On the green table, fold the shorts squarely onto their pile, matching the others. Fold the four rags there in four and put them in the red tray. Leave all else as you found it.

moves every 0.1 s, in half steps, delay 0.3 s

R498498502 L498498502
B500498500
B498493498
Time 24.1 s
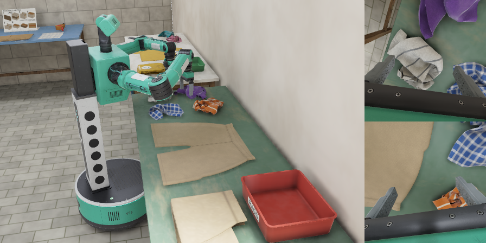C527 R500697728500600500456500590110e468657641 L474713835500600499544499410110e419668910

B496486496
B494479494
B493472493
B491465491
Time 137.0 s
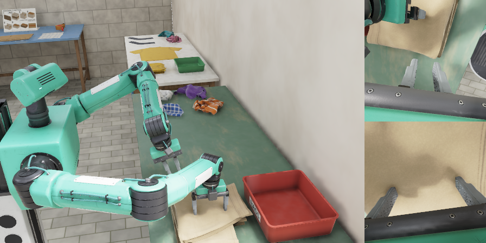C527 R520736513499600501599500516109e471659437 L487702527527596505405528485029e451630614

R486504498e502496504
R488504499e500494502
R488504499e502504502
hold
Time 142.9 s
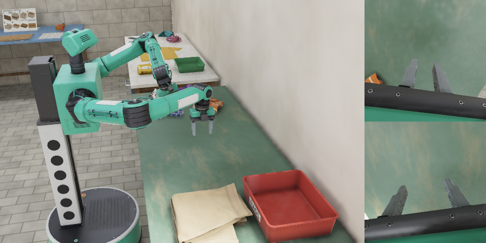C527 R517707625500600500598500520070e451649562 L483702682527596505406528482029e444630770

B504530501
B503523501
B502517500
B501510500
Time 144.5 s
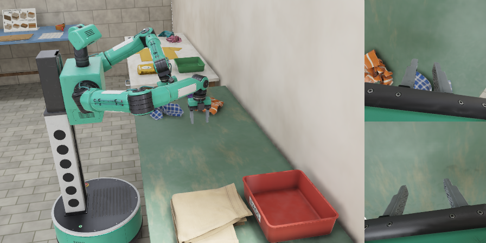C527 R515709654500600501599500513067e453649586 L481703710526596506407527473029e442631797

R475514580500526500497 L492520572494468503503e482510554
R475514580500526500500 L492520572493468505500e482514554
R477516580500526500497 L490520571495466505500
R476516582500526500500e529494560 L490520571495466505500
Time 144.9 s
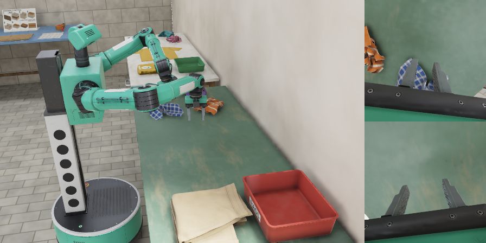C527 R511712670500600501600500496059e458648595 L480708725522597508415523452030e438632808

R476516582500526500497e527494562 L492520572494466503500
R475514580500526498500 L492520572494468503500
R475514580500526498497 L490520571496468504500
R477514580502524500500 L490520571496466504500
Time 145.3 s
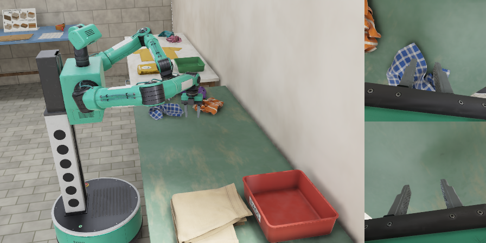C527 R506716687500600500597500477053e464647607 L479712739516598508429517432032e433635820

R477516580502524500500 L490522571495466505503e468516547
R477516580500526500500 L492522570493468505500e466516546
R477516580500526500495 L492520570494468503500e467520544
R477516580500526498500 L490520569496466504500e467520542
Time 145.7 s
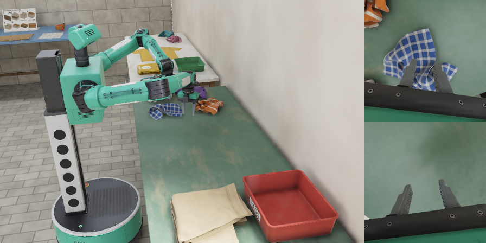C527 R502720703500600500591500459050e469647620 L477717755512599508447513416032e426639831

R477516578500526498497 L490520569496466504500e465520540
R475514578500526500500 L492520570496468504500e463520540
R477514578502526500497 L492520570494468503500
R477516578502524498500 L492520570493466505500
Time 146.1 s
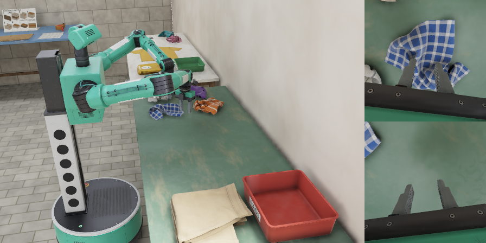C527 R496724722500600500580499441042e472648635 L476722771506600505472507404035e418643841

R477516576500524498500e499506576 L490520567495466505500
R478514568500522500500 L491518559496470504500
R481510558502520500497 L492514551496476502500
R487508541502516498500 L496510538498482502500
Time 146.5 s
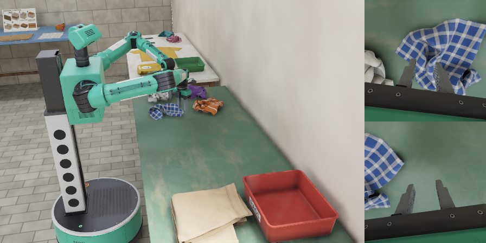C527 R492727737500600500570500428039e473649651 L475726784502600502492502400035e409648849

R491504527500510498500 L497506524500488502500
R495502511500504500500 L497502510500494502500
L498498502500498500500
R498498498
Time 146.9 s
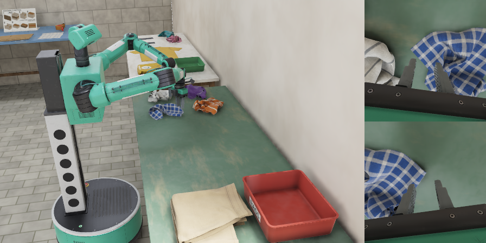C527 R489730749501600500560499420036e472650661 L474730795500600500509500400035e404651853

hold
hold
hold
R498498496 L498498496
R499496494
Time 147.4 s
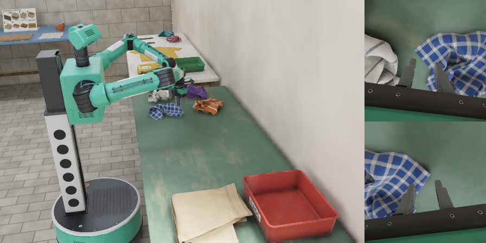C527 R489730750500600500559500419036e472651661 L473730796500600499511499401035e403651854

hold
hold
hold
R498504500 L498502498e507496495
R496510504 L498510498
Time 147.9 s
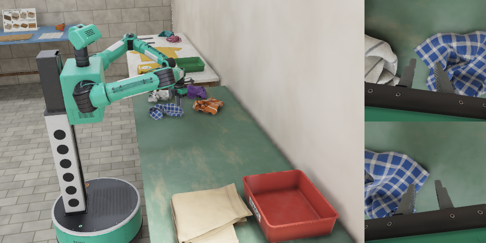C527 R489730749500600500559500419036e472651661 L473730795500600500511500401035e404651854

R493518505 L498518500
R493524507 L498526502
R493530507 L498532504
R493534505 L498536502
R496538504 L498540502
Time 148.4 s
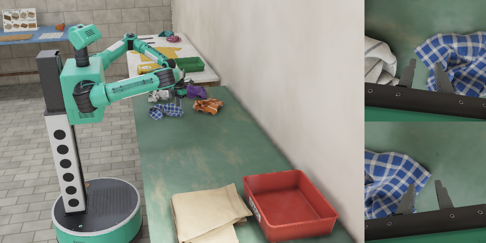C527 R488733750500600500559500419036e472653663 L473733796500600500510500401035e404652853

R498538502 L498540500
R498534498 L498536498
R496530498 L500528498e513508493
R498522498 L498520498
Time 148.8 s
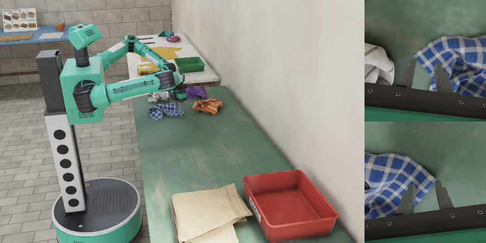C527 R487740752500600500559500419036e473657665 L473741796500600499511500401035e406656853

R498514498 L498512498
R498508496 L498506498
hold
hold
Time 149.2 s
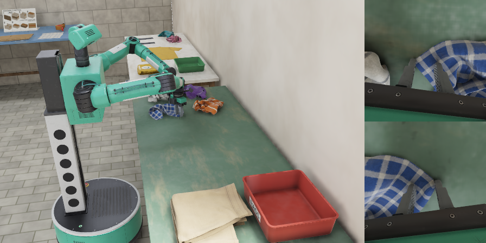C527 R487746752500600500559500419036e473660665 L473747796500600500510500401035e407657853

R498508498500500500493 L498504498500500500494
R498508500500500500490 L498504496500500500490
R498508498498500500494
R498508498498500500490 L498504496500500502492
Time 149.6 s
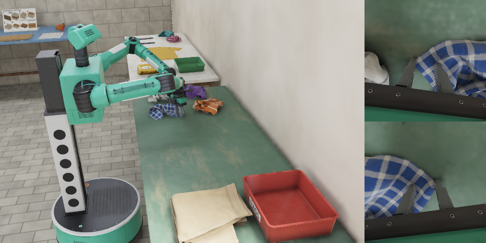C527 R487746752500600500559500419034e473660665 L473747796500600500511500401033e407657853

R496508500 L499504494
R496508500500500500494 L499504494500500500494
hold
R498508500500500500496 L498504496500500500497
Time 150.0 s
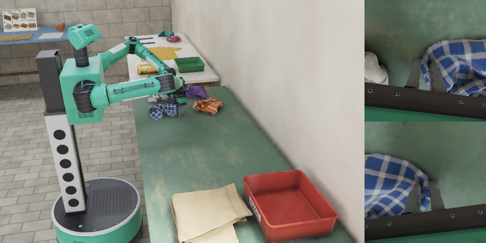C527 R487746753500600500559500419016e473660666 L473747796500600500511500401017e408657852

R496508500 L499504494
R496508502 L499504494500500500495
hold
R494508501500500500500 L496504496
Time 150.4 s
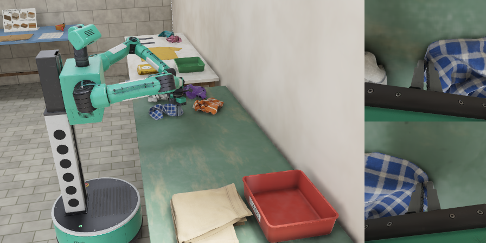C527 R487746753500600500559500419008e473660666 L474747795500600500511500401006e408657852

hold
hold
hold
hold
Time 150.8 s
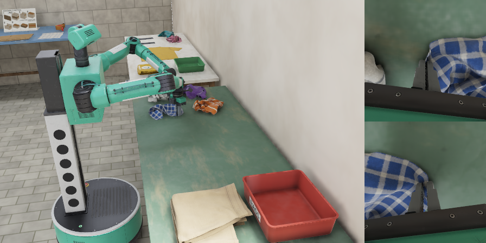C527 R486746753501600500559499419007e473660667 L474747795500600500511500401002e408657852

R496498498500496502500 L496494498500504502500
R496484498500494502500 L496480498500508502500
R496462496500490500500 L496460498500514500500
R497442492500486500495 L495442495500518498500
R495432489502482498500 L493434495500522498500e485474504
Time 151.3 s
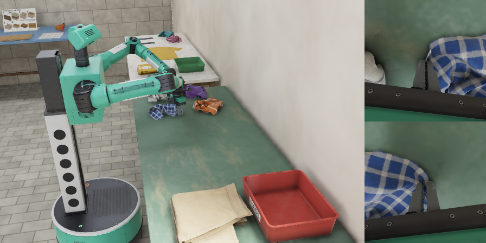C527 R486744753500600500561500421005e473660666 L473745795500600500507500400002e408656852

R495432487504480498500 L493432493498528496500e483472504
R496434485506476497500 L493436491496532496500
R496438485506476497500 L495440491497534494500
R492444483506476497500 L495444489497534492500
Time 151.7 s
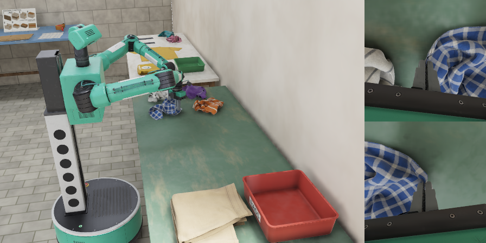C527 R486732752501600501570500428002e472653662 L472733794502600499492499400002e404651854

R490448483506476497500e498476466 L493448487497534492500
R490450481509476495500e496472463 L494448483497534492500
R490452479509476495500e496478461 L496452481497532492500
R491454477509476495500 L496452481495532491500
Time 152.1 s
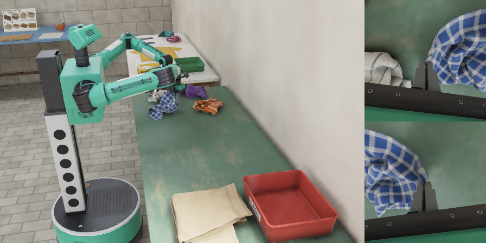C527 R485720749504600507581501442002e472646654 L472722792507600496468498405002e399649856

R489454475509474495500 L496452479495534491500
R489452475509474495500 L495452477495534489500
R489450473508476497500 L495452475497534492500e494484499
R490450469508476497500 L497448475495534491500
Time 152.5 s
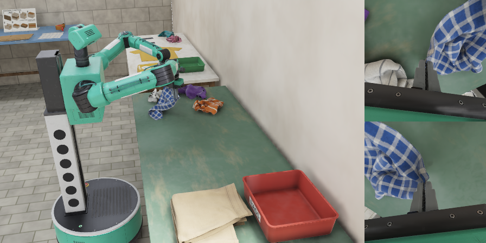C527 R483711744506599514590501457002e471642645 L471712789511599490446498416002e396647857

R492448465510476497500 L497446471493532491500
R490444461512478497500 L496444467489532491500
R491440455514478498500 L496440461487530492500
R492438447516478500500 L497438453485530492500
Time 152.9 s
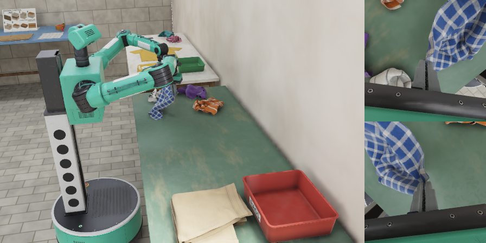C527 R481700738506597522596500474002e470639634 L470701784515597483427499432002e394645857

R493438441516476500500 L498436447485530492500
R493440437516476500500 L499438443487532492500e518486488
R494442433516478500500 L499442439487532490500e522484484
R496450431516478500500 L501448438485530490500
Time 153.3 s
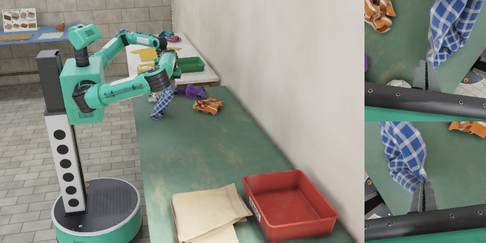C527 R479686726502594534600501492002e466640618 L470687773515594469412498452002e395644856

R496456429516478500500 L501456436485528492500
R500464430514482500500 L503464436487524494500
R502470430512488499500e467520436 L503470436488518497500
R502476428510492501500e465516438 L504476432490512497500e537488472
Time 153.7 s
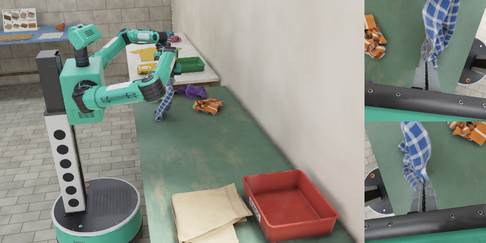C527 R479677714497590544600500506002e460644600 L470678762513590458405499470002e400641853

R503478426508496501500 L504478428490508497500e540484468
R505480422508496501500 L507480426490506497500e542486465
R507484422508496501500 L509482425490506499500
R506488428508496503500 L508488428492506499500
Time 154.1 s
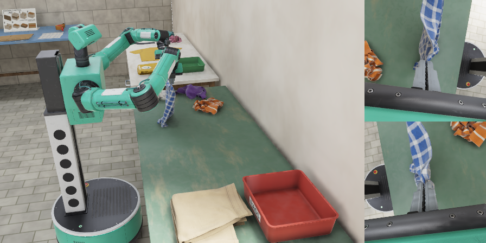C527 R480671698494586551599500512002e452648586 L472672748510586450402500479002e408639847

R505492438506496503500 L507492438494504497500
R503494454504498500500 L503494456494502497500
R501496470502498500500 L499496470
R500498486 L498498486496502500500
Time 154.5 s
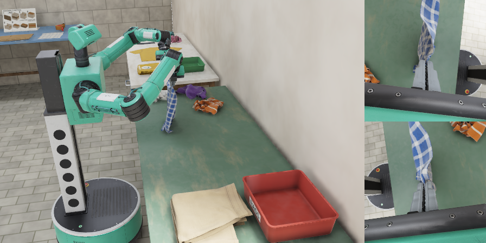C527 R482669683492583556599500515002e444653575 L474670733509583445401500483002e416637840

L498498496e505498495
R498498502
hold
hold
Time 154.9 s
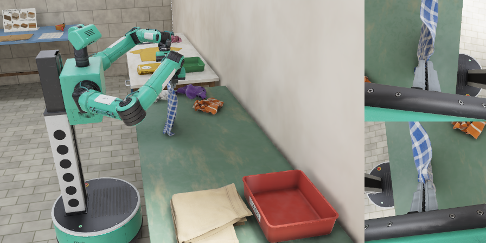C527 R482669679491582556599500516002e442655573 L474670729509582443401500484002e418637838

hold
L498500504
R498498504
L496500504
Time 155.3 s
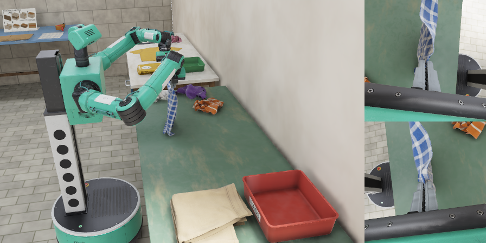C527 R482669679491582556599500516002e442655573 L474670729509582443401500484002e418637838

hold
hold
hold
hold
